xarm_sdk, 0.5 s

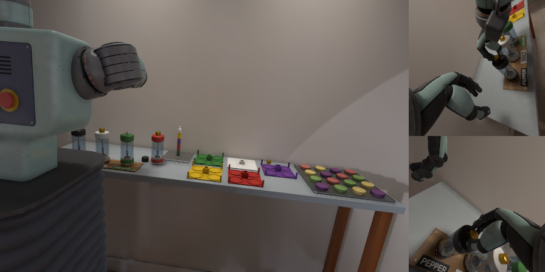R 380 115 1005, 0 0 -100, 98 -21 0, 16, tips 12 24 105, 21 53 105, 6 53 106. L 369 262 1047, 0 0 -100, -77 64 0, 33, tips 13 -17 104, 20 -62 105, 6 -62 105. Base. Camera -521 -509 1244, 97 9 -24, 11 -99 8
right.set_servo_cartesian([380.0, 115.4, 1005.4, 180.0, 0.2, 78.0])
right.set_gripper_position(166)
right.move_thumb(12.5, 24.4, 104.6)
right.move_index(20.6, 52.8, 105.2)
right.move_middle(5.6, 52.7, 105.7)
left.set_servo_cartesian([369.1, 261.8, 1046.5, 179.8, -0.2, -129.8])
left.set_gripper_position(343)
left.move_thumb(13.1, -16.7, 104.5)
left.move_index(20.0, -61.8, 105.5)
left.move_middle(5.8, -61.9, 105.0)
base.move(0.0, 0.0, 0.0)

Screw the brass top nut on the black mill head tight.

right.set_servo_cartesian([380.2, 116.2, 1004.8, 180.0, 0.2, 78.0])
right.set_gripper_position(288)
right.move_thumb(12.3, 18.3, 104.7)
right.move_index(20.5, 58.9, 105.3)
right.move_middle(5.5, 59.9, 105.7)
left.set_servo_cartesian([369.1, 262.0, 1046.5, 179.8, -0.2, -129.8])
left.set_gripper_position(341)
left.move_thumb(13.2, -16.2, 104.5)
left.move_index(20.3, -61.9, 105.5)
left.move_middle(5.8, -62.5, 105.4)
base.move(0.0, -0.2, 0.0)
